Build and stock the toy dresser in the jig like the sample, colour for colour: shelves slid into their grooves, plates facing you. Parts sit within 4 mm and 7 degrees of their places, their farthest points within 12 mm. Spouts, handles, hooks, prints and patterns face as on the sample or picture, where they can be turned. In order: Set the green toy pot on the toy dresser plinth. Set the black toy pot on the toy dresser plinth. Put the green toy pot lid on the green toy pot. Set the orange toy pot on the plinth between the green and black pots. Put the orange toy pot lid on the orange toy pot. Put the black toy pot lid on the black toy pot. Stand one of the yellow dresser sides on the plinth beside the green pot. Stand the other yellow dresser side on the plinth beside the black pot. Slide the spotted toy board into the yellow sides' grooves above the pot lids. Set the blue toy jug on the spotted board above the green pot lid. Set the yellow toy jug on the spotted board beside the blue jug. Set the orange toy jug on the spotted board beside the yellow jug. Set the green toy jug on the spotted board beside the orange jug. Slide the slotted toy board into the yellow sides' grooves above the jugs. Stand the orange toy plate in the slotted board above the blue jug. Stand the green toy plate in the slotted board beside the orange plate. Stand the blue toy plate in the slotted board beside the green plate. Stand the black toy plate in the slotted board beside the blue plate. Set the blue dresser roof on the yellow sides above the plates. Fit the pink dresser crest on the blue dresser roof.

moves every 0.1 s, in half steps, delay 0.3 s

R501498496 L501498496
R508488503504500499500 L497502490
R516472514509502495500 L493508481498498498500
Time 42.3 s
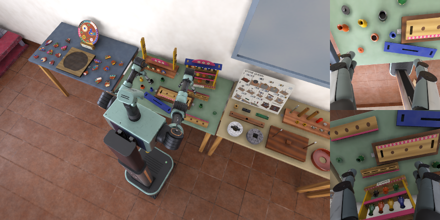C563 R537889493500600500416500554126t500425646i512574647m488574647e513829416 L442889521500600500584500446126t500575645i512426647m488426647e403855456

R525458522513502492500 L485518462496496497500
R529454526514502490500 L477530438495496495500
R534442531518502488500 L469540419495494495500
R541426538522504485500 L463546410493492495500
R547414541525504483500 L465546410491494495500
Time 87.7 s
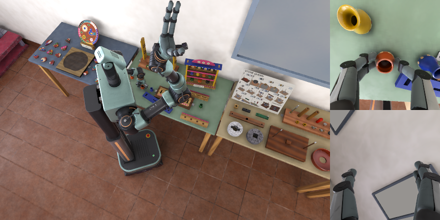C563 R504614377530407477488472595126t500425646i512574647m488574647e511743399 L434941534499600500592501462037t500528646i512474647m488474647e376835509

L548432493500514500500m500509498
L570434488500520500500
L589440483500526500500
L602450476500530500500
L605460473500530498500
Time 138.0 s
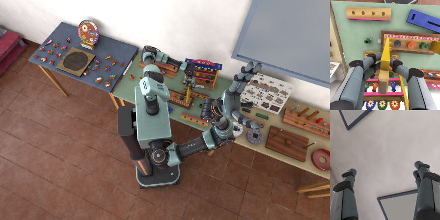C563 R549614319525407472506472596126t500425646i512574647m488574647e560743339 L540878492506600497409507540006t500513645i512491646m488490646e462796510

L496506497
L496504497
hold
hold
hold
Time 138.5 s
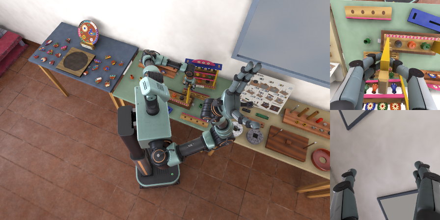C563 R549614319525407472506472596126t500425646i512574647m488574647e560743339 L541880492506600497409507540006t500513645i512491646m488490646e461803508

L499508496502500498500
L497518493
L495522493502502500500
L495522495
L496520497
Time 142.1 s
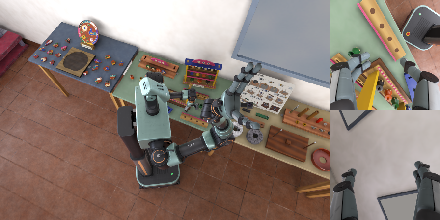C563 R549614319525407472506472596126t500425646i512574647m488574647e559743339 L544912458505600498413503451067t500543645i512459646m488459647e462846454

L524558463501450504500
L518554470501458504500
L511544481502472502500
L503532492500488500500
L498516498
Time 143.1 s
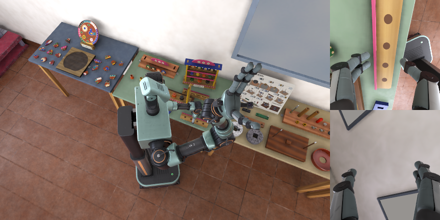C563 R549614319525407472506472596126t500425646i512574647m488574647e559743339 L553936445500600500460500408067t500543645i512459646m488459647e479848437

L500500502
L500500502500498500500
hold
hold
L496510499
L496524499
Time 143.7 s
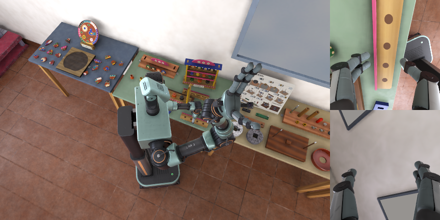C563 R549614319525407472506472596126t500425646i512574647m488574647e559743339 L553936445500600500460500408067t500543645i512459646m488459647e480848438

L496530497
L498526498
L498514500
hold
L498502500500502500500
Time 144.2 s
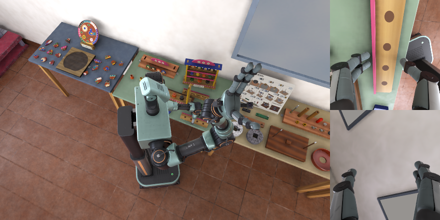C563 R549614318525407472506472596126t500425646i512574647m488574647e559743339 L553940445500600500460500408067t500543645i512459646m488459647e481848438

Lm500498500
Li500499501
hold
Lt500496500i500504501m500504501
L498500498t500495500i500505500m500505500
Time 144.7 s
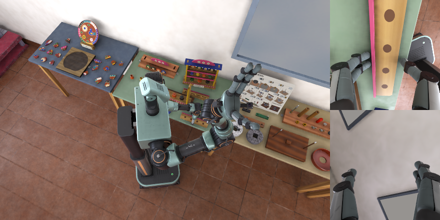C563 R549614318525407472506472596126t500425646i512574647m488574647e559743339 L553942445500600501460501408067t500543645i512459646m488459646e482848438

hold
L496500497t500495500i500505500m500505500
Lt500495500i500505500m500505500
Lt500495500i500505500m500505500
Lt500499500i500505500m500505500
Li500501500m500499500
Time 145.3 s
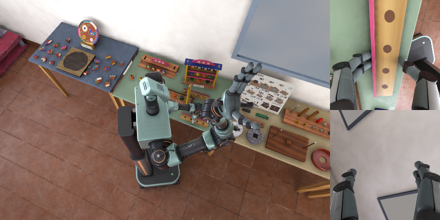C563 R549614319525407472506472596126t500425646i512574647m488574647e559743339 L553942445500600501460501408059t500539645i512462646m488463646e482848438

Lt500490498i500507499m500507499
Lt500480495i500513497m500514497
Lt500473492i500520495m500520495
Lt500475493
L496496499t500475493i500520496m500521496
L496486499m500519496
L494474499500502500500t500478493i500519496m500519496
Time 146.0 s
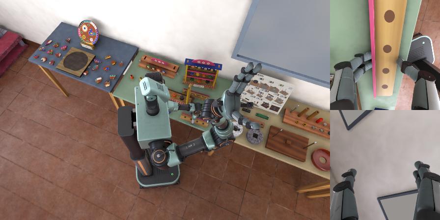C563 R549614318525407472506472596126t500425646i512574647m488574647e559743339 L553942445500600500460500408052t500534645i512465646m488466646e482848438

L490458503500510500500t500476492i500517496
L477452507500524500500
L458460510502540500500
L446472512502552500500
L441480514500556500500
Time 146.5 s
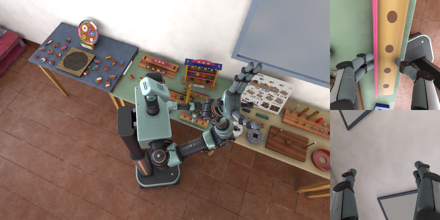C563 R549614319525407472506472596126t500425646i512574647m488574647e559743339 L553938445500600500459500409043t500530644i512470645m488470646e479848438

L441484516500558500500
L441484516502560502500
L443484516500558502500
L443482516500558502500
L439482515500558500500
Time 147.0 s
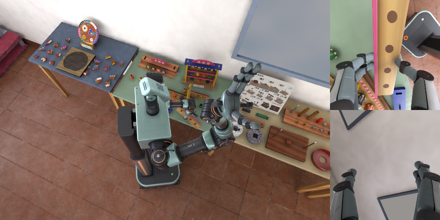C563 R549614319525407472506472596126t500425646i512574647m488574647e559743339 L539930449500600501421501438043t500530644i512470645m488470646e463848441

L441482516500558500500
L441482518502558502500
L443484520502558502500
L445486520502558502500
L447488521500560502500
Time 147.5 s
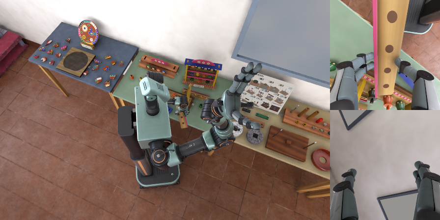C563 R549614319525407472506472596126t500425646i512574647m488574647e560743339 L524925454500600501401500488043t500530644i512470645m488470646e448843447

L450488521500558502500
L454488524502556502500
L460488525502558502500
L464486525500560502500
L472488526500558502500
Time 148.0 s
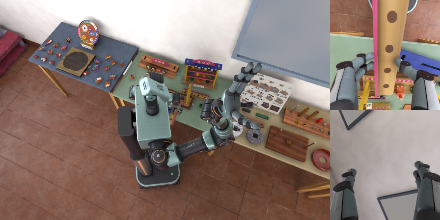C563 R549614319525407472506472596126t500425646i512574647m488574647e560743339 L509922459499600502409498542043t500530644i512470645m488470646e435836456

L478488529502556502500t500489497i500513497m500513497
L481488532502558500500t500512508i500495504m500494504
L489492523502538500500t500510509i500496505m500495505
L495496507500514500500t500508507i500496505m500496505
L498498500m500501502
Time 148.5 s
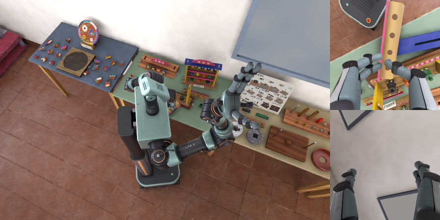C563 R549614319525407472506472596126t500425646i512574647m488574647e560743339 L501919467499600504444496582002t500506637i512487642m488488642e430827468

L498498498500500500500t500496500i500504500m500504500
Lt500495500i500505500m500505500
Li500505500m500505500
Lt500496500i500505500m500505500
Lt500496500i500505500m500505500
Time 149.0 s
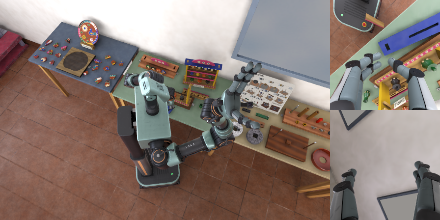C563 R549614319525407472506472596126t500425646i512574647m488574647e560743339 L499918470499600504459496591012t500514645i512485647m488485647e429824473

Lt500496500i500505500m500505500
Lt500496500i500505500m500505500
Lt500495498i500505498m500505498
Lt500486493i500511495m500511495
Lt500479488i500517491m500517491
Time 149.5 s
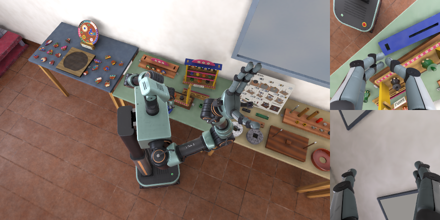C563 R549614319525407472506472596126t500425646i512574647m488574647e560743339 L499918470499600504459496591000t500508645i512492647m488492647e429824473

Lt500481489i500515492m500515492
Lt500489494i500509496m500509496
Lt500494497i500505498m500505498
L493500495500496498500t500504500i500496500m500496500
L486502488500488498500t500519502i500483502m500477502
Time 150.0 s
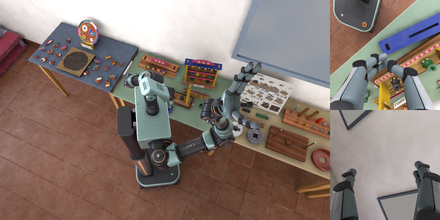C563 R549614319525407472506472596126t500425646i512574647m488574647e560743339 L500918470499600504459496591000t500502643i512497645m488497645e429824473

L473506476501474496500t500538502i500469502m500463501
L460508466499462494500t500534502i500465501
L447512458499452492500t500526500i500474500m500477500
L444512455499448490500
L442514453499444490500t500505500m500496500
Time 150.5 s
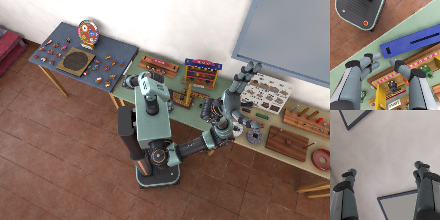C563 R549614319525407472506472596126t500425646i512574647m488574647e560743339 L496919466501600504446497584033t500526646i512478647m488473647e426823470

L442512453499444490500
L448512456499448492500
L453510461499454492500
L466506473499468494500
L476504482498480498500
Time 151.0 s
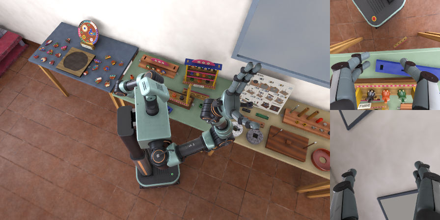C563 R549614319525407472506472596126t500425646i512574647m488574647e560743339 L483923456507600505415503553068t500543646i512458647m488458647e414818454

L489502492500490500500
L494500497500496500500
hold
hold
L493502509502500502500
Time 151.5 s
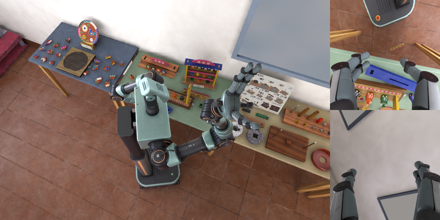C563 R549614319525407472506472596126t500425646i512574647m488574647e560743339 L475925449509599507404507528068t500543646i512458647m488458647e409815444

L483506520505500507500
L466514538510500512500
L454520554514500518500
L444522565515500520500
L446520563515500520500
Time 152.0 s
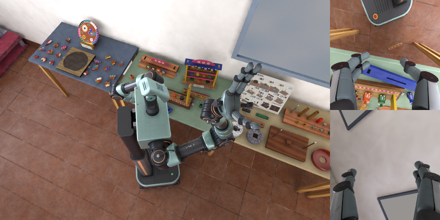C563 R549614318525407472506472596126t500425646i512574647m488574647e560743339 L472926452506599509404503528068t500543646i512458647m488458647e409815445

L461514545512498516500
L476508527507498509500
L488502510503500505500
L493500503
hold
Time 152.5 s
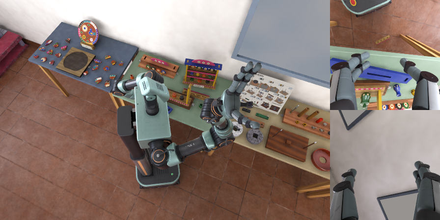C563 R549614319525407472506472596126t500425646i512574647m488574647e560743339 L460931467490597521405484527068t500543646i512458647m488458647e412816453

hold
B499501501
B494505508
B483513520
B471522534
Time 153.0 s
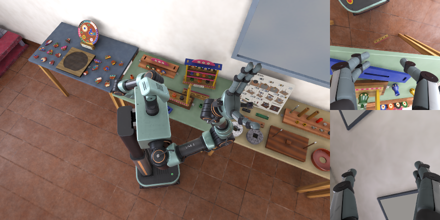C563 R549614319525407472506472596126t500425646i512574647m488574647e560743339 L459931468488597522405483527068t500543646i512458647m488458647e412816454

B461529544
B455534552
B452536555
B455534553
B460529546
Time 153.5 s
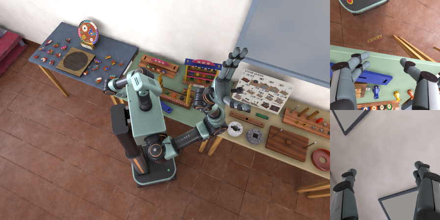C563 R542615336528408474495472596126t500425646i512574647m488574647e551743355 L435931475486597521403482516068t500543646i512458647m488458647e393815456

B469522536
B480515525
B493506510
hold
hold
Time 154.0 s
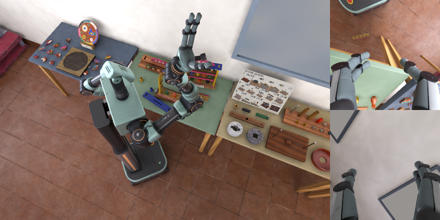C563 R519614364532407480479472594126t500425646i512574647m488574647e528743384 L393931482484597517401483499068t500543646i512458647m488458647e355816455

hold
hold
hold
hold
hold
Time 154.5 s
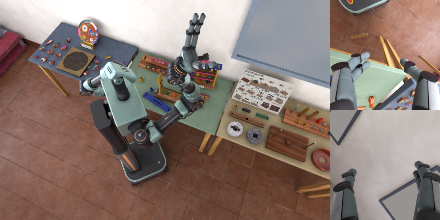C563 R524615364533408480478472593126t500425646i512574647m488574647e526743387 L393931482483597517402482498068t500543646i512458647m488458647e352816455

hold
hold
hold
R498502498 L498502500
R492508497e500510500 L498510500e500510500
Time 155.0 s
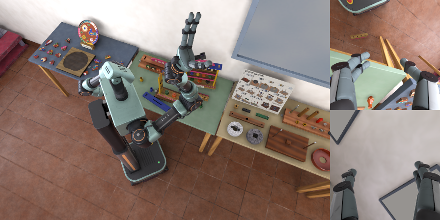C563 R521614365532407480478472593126t500425646i512574647m488574647e526743387 L392931482483597517401483498068t500543646i512458647m488458647e351816455

R492516497e500518500 L498516498e500518500
R496524497e500524500 L498522498e498526500
R499528496e500530500 L498528498e498530500
R501538496e500538500 L500538500e500538500
R501542496e500544500 L500542500e502542498
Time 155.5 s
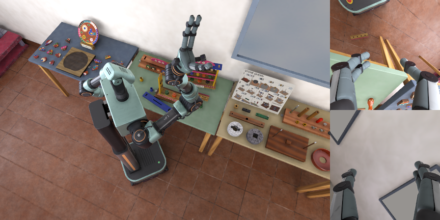C563 R521617365532407480478472593126t500425646i512574647m488574647e526745387 L392934482483597517401483498068t500543646i512458647m488458647e352818455

R498548498e502548502 L500548498e505546497
R496548497e501550504 L498548498e505548497
R496542497e500544502 L498542500e500544500
R497540495e500540500 L500540500e500542500
R497540495e500540500 L500540498e500542500
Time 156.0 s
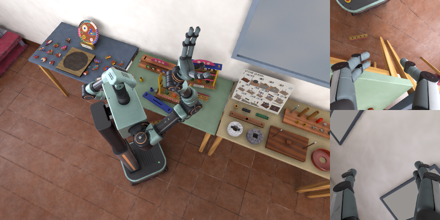C563 R521627365532407480478472593126t500425646i512574647m488574647e526756388 L392944482483597517402483499068t500543646i512458647m488458647e352828455

R499542496e500542500 L498540498e500542500
R498538498e500538500 L498538498e498540502
R496538497e500538500 L500538500e500540502
R496540497e500542500 L500540500e500542500
R499540496e500542500 L498540500e500542500
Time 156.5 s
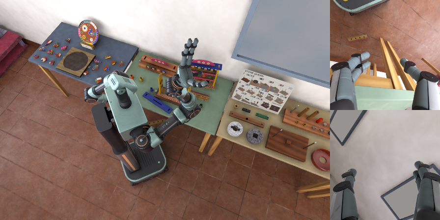C563 R521640365532407480478472593126t500425646i512574647m488574647e526768388 L392957482483597517402483498068t500543646i512458647m488458647e352840455

R499538496e500538498 L498538498e500540500
R497540495e500542500 L500540498e500542500
R496542497e500542500 L500542498e500544500
R498542498e500544500 L500544500e500544500
R498540498e500542500 L498540500e500542500
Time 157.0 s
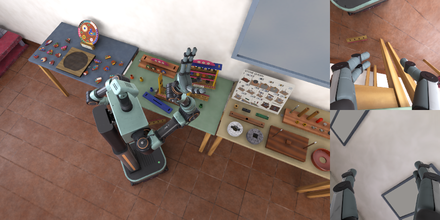C563 R521651365532407480478472593126t500425646i512574647m488574647e526779388 L392968482483597517402483498068t500543646i512458647m488458647e352851455

R499540496e500542500 L498538500e500540500
R497538495e500540500 L498538498e500540500
R499538496e500540500 L500538498e500540500
R498538498e500540500 L500538498e500540500
R498542498e500542500 L498542500e500542500
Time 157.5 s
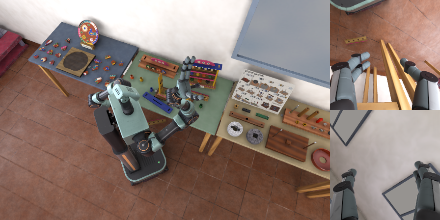C563 R521661365532407480478472593126t500425646i512574647m488574647e526790388 L392978482483597517402483498068t500543646i512458647m488458647e352862455

R498540498e500542500 L498540500e500542502
R498540498e500540500 L500540500e500542500
R497542495e500542500 L500542498e500542500
R497542495e500542500 L500542498e500542500
R498540498e500542500 L500540500e500542500
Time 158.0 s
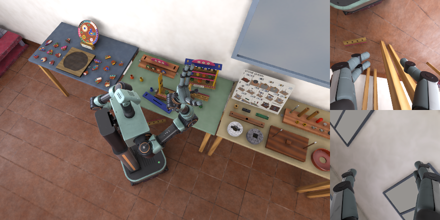C563 R521672365532407480478472593126t500425646i512574647m488574647e526801388 L392989482483597517402483498068t500543646i512458647m488458647e352873455

R498540498e500540500 L498538500e500540500
R498538498e500540500 L498538500e500540500
R498536498e500538500 L500536500e498538500
R497538495e500540500 L500538498e500540500
R497536495e500538500 L500536498e500538500
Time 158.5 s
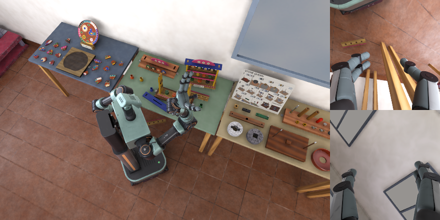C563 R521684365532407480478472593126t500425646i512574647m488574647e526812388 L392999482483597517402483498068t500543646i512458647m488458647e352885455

R498538498e500540500 L498538498e500540500
R498542498e500542500 L500540500e500542500
R498540498e500542500 L498540500e500542502
R498534498e498536498 L500536500e498538502
R498528498e499530496 L500528500e493534503
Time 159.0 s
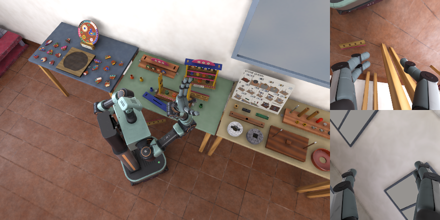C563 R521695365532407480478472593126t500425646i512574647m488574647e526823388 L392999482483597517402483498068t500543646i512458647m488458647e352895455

R497522495e498524498 L498520500e495526503
R499514496e500514498 L498512498e498514502
L498506498
hold
hold
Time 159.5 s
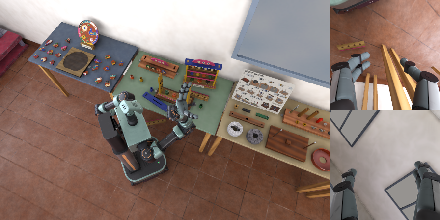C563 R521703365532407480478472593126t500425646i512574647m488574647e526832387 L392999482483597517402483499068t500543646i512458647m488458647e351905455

hold
L500502500
R498504498 L500504500
R498512498e500514502 L500510500e500512500
R498520498e500520500 L500518498e498520500
R498526498e500528500 L500526498e498528500
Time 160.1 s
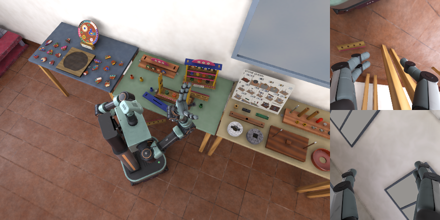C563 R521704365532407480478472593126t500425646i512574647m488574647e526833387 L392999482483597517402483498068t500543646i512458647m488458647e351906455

R498530498e500532500 L498532500e498534500
R498538498e500540500 L498538500e500540502
R498544498e500546500 L500544500e500544500
R498552498e502552502 L500550500e504550499
R498554498e501554504 L500554500e507550497
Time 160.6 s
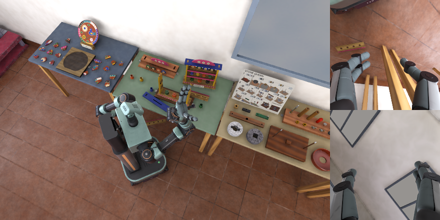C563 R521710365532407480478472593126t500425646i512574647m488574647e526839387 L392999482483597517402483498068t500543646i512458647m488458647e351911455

R498544498e502544502 L500544498e502544498
R497542495e500544500 L500542498e500544498
R497542495e500542500 L500540500e500542500
R498538498e500540500 L500538500e500540502
R498538498e500540500 L500540500e500540502
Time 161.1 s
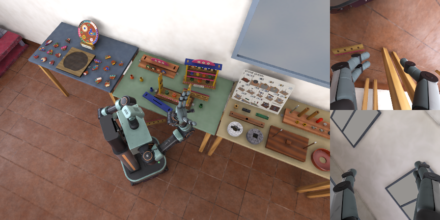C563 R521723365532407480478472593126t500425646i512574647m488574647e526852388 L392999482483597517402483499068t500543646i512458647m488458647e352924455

R498542498e500542500 L498542500e500542500
R496540497e500540500 L498540500e500540500
R498538498e500540500 L500538500e500540500
R498536498e500538498 L500536500e500538500
R499538496e500540498 L500538500e500540500
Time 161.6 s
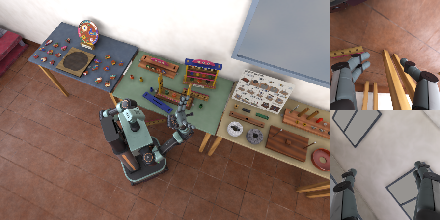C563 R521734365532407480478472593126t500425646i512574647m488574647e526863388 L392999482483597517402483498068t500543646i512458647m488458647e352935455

R499542496e500544500 L500542498e500542500
R498540498e500542500 L500540498e500542500
R498538498e500540500 L500538500e498540500
R498542498e500542500 L500540500e500542500
R498542498e500544500 L498542500e500542500
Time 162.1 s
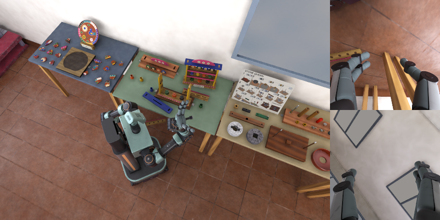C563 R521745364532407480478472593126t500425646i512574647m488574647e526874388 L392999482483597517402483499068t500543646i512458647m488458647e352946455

R498540498e500540500 L498540500e500540500
R496536497e500538500 L500536500e500538500
R498538498e500538500 L500536500e500540500
R498540498e500542500 L500540500e500542500
R498542498e500544500 L500542500e500544500
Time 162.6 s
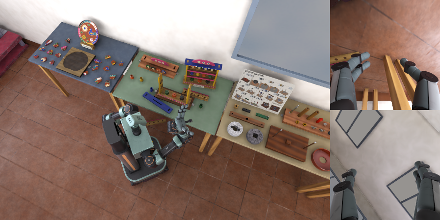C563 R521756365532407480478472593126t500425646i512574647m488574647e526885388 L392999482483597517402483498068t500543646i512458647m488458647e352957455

R498544498e500544500 L500544500e500544500
R498542498e500544500 L500542498e500544500
R498540498e500540500 L500540498e500542500
R498542498e500542500 L500542500e500542500
R498540498e500542500 L500540500e500542500
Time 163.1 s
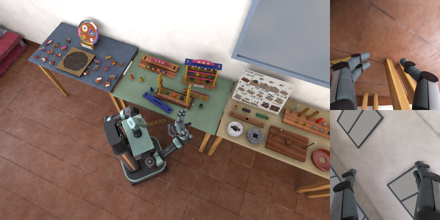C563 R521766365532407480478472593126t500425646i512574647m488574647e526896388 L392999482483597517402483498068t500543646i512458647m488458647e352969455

R498540498e500540500 L500540500e500542500
R498538498e500538498 L498538500e498538500
R499542496e500544500 L498542500e500542500
R498540498e500540500 L500538500e500540500
R498538498e500540500 L500538500e500540500
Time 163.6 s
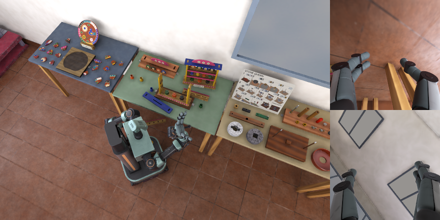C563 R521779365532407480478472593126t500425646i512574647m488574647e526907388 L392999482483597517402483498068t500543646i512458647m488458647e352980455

R498536498e500538498 L500536500e498540502
R498530498e499532496 L500530500e495536503
R498524498e499526496 L500524500e495528503
R498516498e500518498 L500516500e498520502
R498510498 L500510500
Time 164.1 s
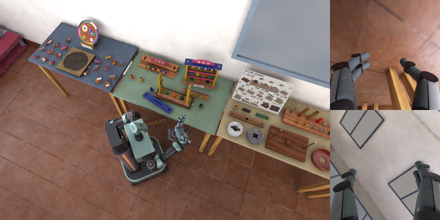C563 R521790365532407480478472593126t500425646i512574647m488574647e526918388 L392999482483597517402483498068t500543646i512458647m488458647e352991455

hold
hold
hold
R500500498 L506500503500494498500
L515502510500488498500
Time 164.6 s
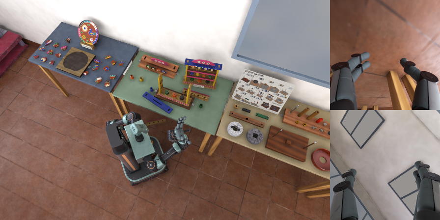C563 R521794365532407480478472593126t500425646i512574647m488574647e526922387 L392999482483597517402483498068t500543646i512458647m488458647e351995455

L529504520501476496500
L542506530501466492500
L553508538503458492500
L563510541503450490500
L566510544501446490500
